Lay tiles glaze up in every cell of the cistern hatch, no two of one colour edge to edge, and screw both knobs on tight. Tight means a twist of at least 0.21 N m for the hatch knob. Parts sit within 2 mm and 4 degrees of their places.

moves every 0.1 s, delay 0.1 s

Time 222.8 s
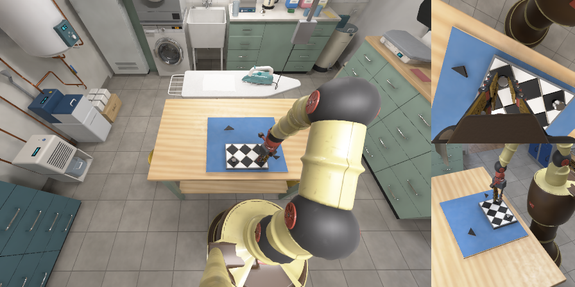C560 R571721346500600500403500474026e559558299

R500499498500525500500
hold
hold
hold
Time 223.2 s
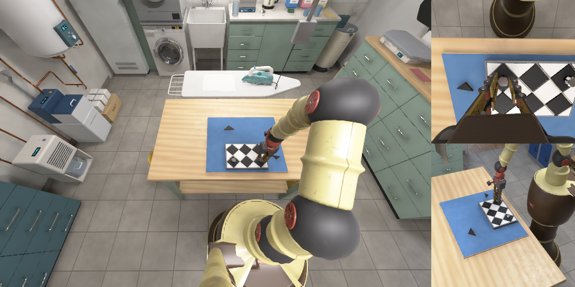C560 R571721346500600500400500496026e559558299

R500498498500500500514
R500498498500500500510
hold
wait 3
R501499500
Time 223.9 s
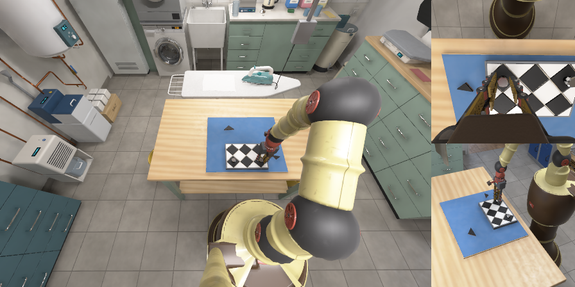C560 R571720346500600500400500496036e559558299

hold
R500499500500487500500
R500498499500463500500
R500498499500446500500
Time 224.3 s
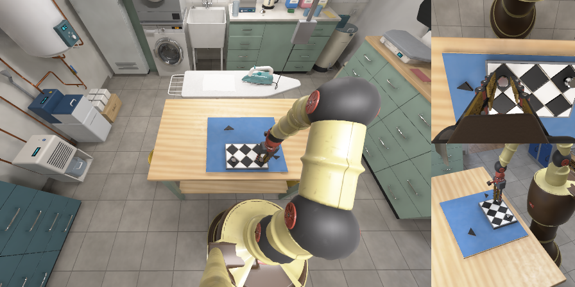C560 R571721346500600500401500483036e559558299

R500499499500440500500
R500499499500439500500
R500499499500439500500
R500498498500439500500
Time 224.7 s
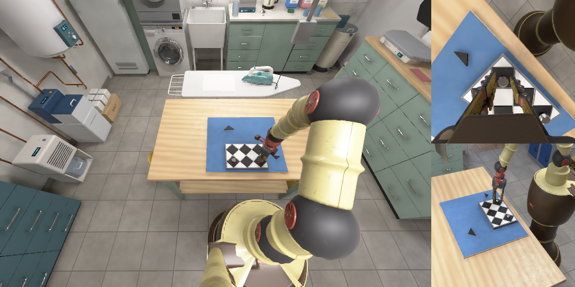C560 R571721346500600500448500414036e559558299

R500498498500439500500
R501498499500439500500
R501499499500439500500
R501499499500439500500
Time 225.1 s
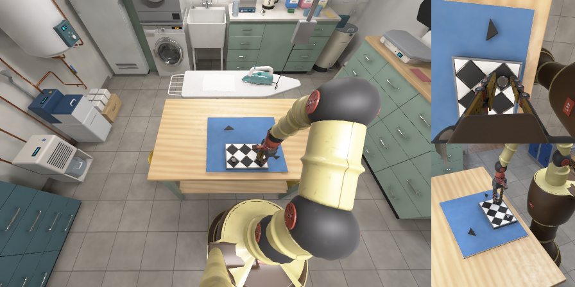C560 R571720346500600500533500406036e559558299

R500499499500439500500
R500498499500439500500
R500498499500439500500
R501498499500439500500
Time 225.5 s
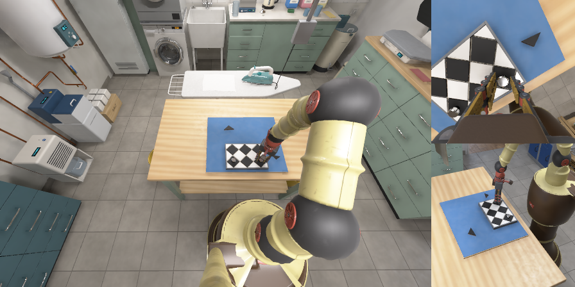C560 R571721346500600500594500465036e559558299

R501499499500439500500
R501499499500439500500
R500499499500439500500
R500499499500439500500
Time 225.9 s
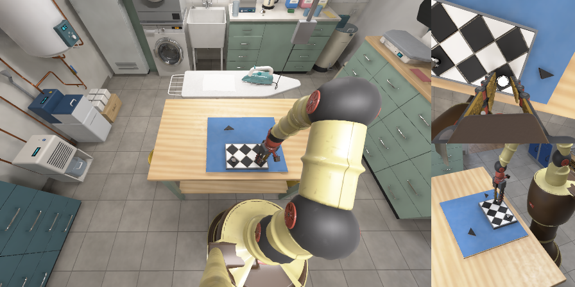C560 R571721346500600499587501549036e559558299

R500499499500439500500
R500498499501440500500
R500498500501440500500
R500498499500439500500
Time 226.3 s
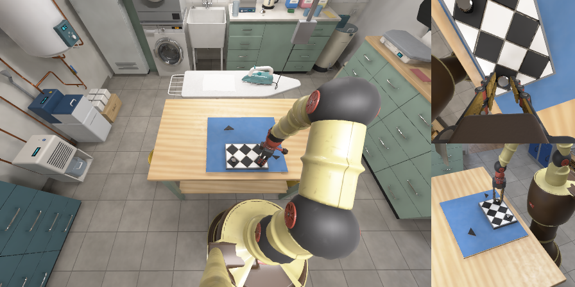C560 R571721346500600500519500598036e559558299

R500499499500439500500
R500499499500439500500
R500499499501439500500
R500498499501452500481
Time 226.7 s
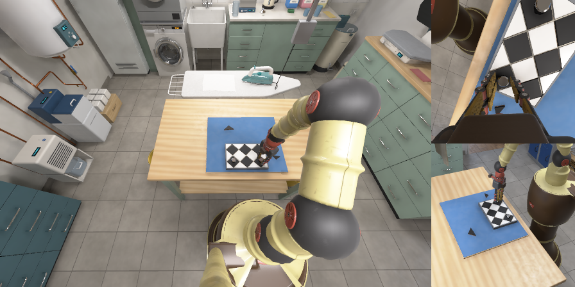C560 R571721346500600499436501577036e559558299

R500498499500476500500
R500498499500493500500
hold
R500499499
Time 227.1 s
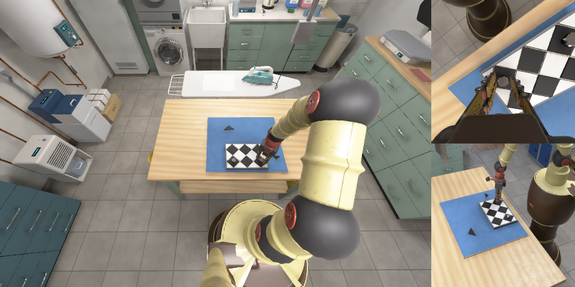C560 R571720346500600500415500552033e559558299

hold
hold
hold
hold
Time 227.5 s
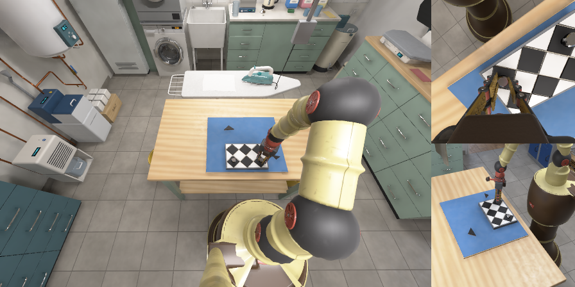C560 R571721346500600500415500552026e559558299

hold
R500499499500513500500
R500499499500536500500
R501499499500554500500
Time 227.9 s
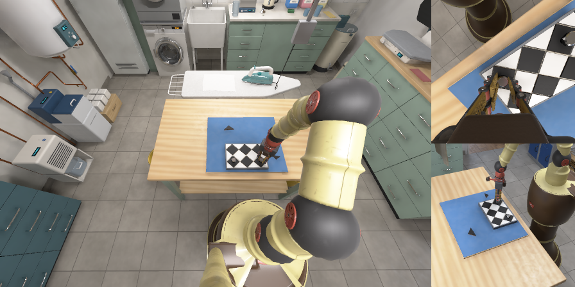C560 R571721346500600500422500563026e559558299

R501499499500560500500
R501499499500561500500
R501499499500561500500
R501499498500561500500
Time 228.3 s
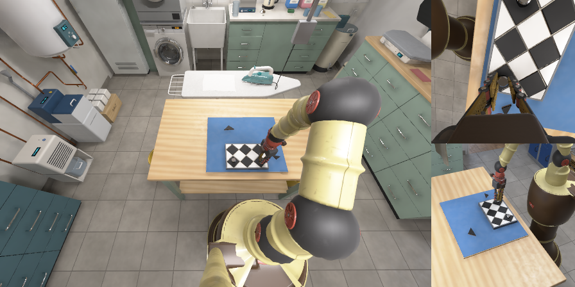C560 R571721346500600500496500600026e559558299

R501499498500561500500
R500499498500561500500
R500499498500561500500
R500499498500561500500
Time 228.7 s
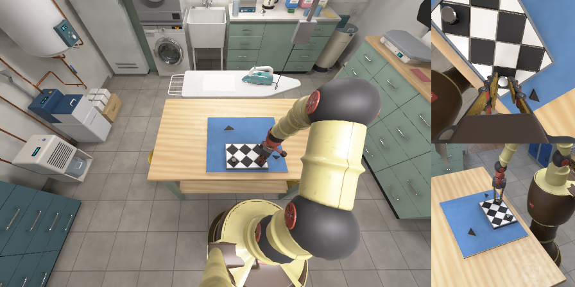C560 R571721346500600500574500567026e559558299

R500499498500561500500
R500499498500562500500
R500499498500562500500
R500499498500561500500
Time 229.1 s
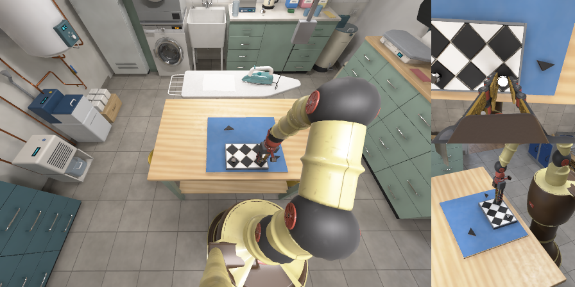C560 R571721346500600499599500485026e559558299

R500499498500561500500
R500499498500561500500
R500499498500561500500
R500499499500561500500
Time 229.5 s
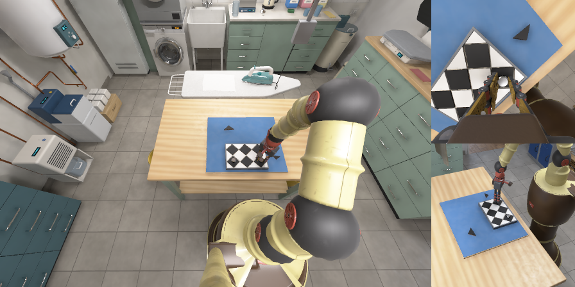C560 R571721346500600499552499415026e559558299

R500499499500561500500
R500499499500561500500
R500499499500561500500
R500499499500561500500
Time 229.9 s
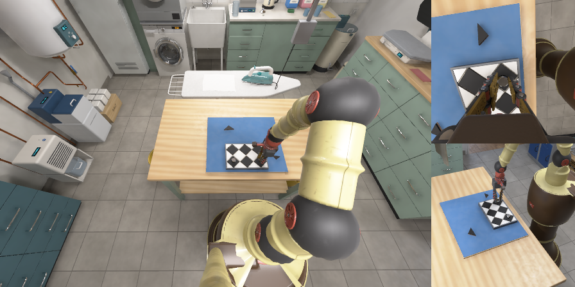C560 R571721346500600499468499405026e559558299

R500499499500561500500
R500499499500561500500
R500499499500561500500
R500499499500548500500
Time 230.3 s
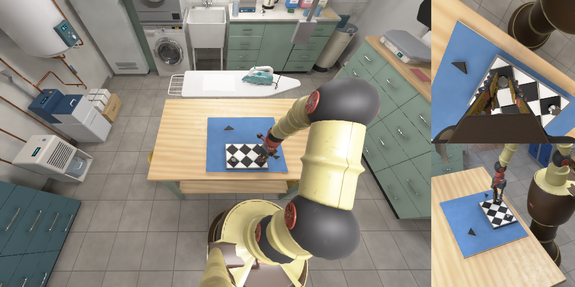C560 R571721346500600499407500464026e559558299

R500499499500525500500
hold
hold
hold
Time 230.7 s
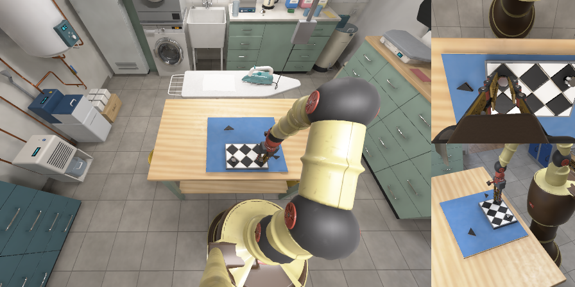C560 R571721346500600499400500496026e559558299

R500499499500500500515
R500499499500500500510
hold
hold
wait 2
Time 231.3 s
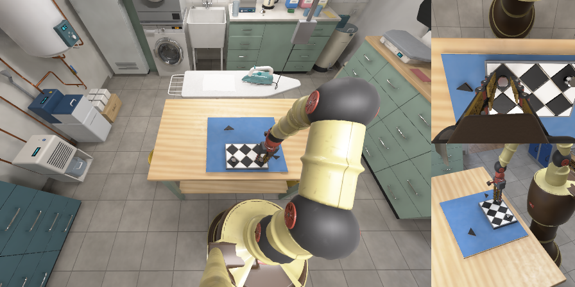C560 R571721346500600499400500496038e559558299

R500498499500488500500
R500498499500466500500
R500498499500450500500
R500499499500445500500
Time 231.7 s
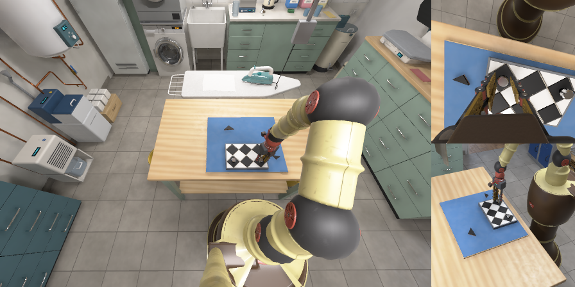C560 R571721346500600499410500457036e559558299

R500499498500444500500
R500499498500444500500
R501498499500444500500
R501498499500444500500
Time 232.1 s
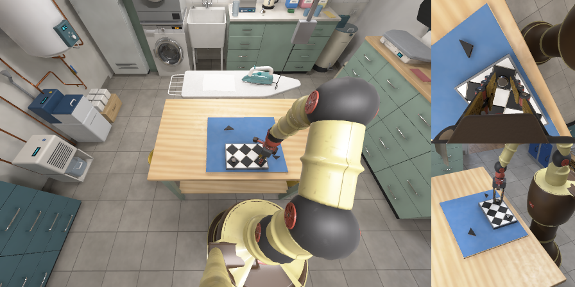C560 R571721346500600499468499405036e559558299

R501498499500444500500
R500499499500445501500
R500499499500445501500
R500499499500444500500
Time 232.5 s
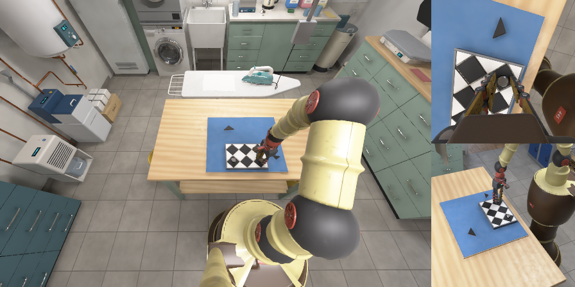C560 R571721346500600499546499411036e559558299

R501498499500444500500
R501498498500444500500
R501499499500444500500
R500499499500444500500
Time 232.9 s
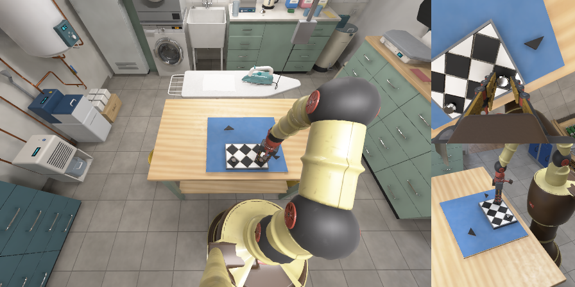C560 R571721346500600499596500472036e559558299

R500499499500444500500
R500498499500444500500
R500498499500445500500
R500498499500445500500
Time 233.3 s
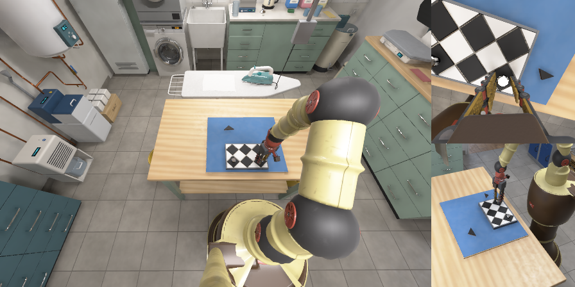C560 R571721346500600499587500549036e559558299

R500499499500456500481
R500499499501477500500
hold
R501499499500500500500
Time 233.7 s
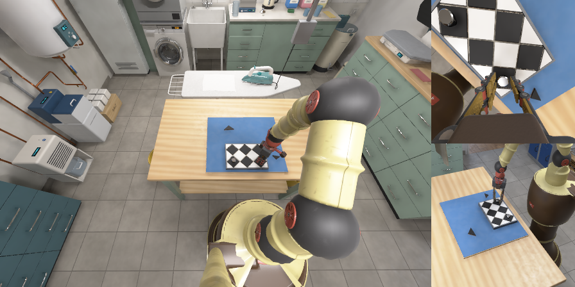C560 R571721346500600500561500579036e559558299

hold
hold
R500498499
hold
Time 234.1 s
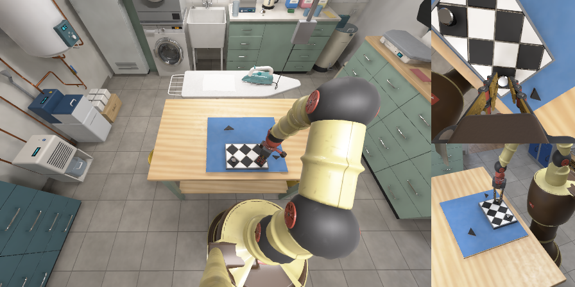C560 R571721346500600499561500579026e559558299

hold
hold
R500498499500513500500
R500498499500536500500
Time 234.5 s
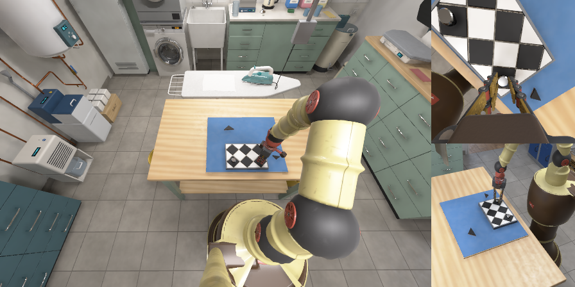C560 R571721346500600499566500575026e559558299

R500498499500554500500
R500498499500560500500
R500498499500561500500
R500498499501561500500
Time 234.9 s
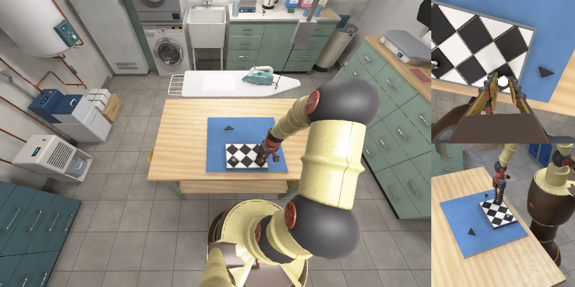C560 R571721346500600499600500504026e559558299

R500498499501561500500
R500498499500560500500
R500498499500560500500
R501498499500561500500
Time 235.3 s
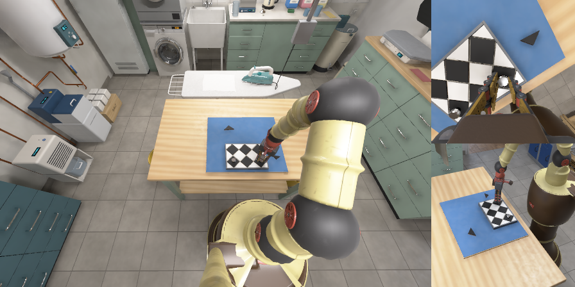C560 R571721346500600499568499426026e559558299

R501498499500561500500
R501498499500561500500
R501498499500561500500
R501498499500561500500
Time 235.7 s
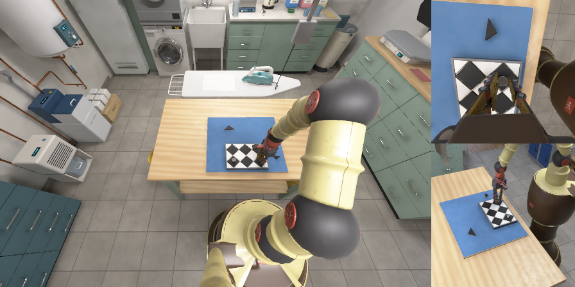C560 R571721346500600499487499401026e559558299

R501498499500561500500
R501498499500561500500
R501498498500555500500
R501498498500545500500
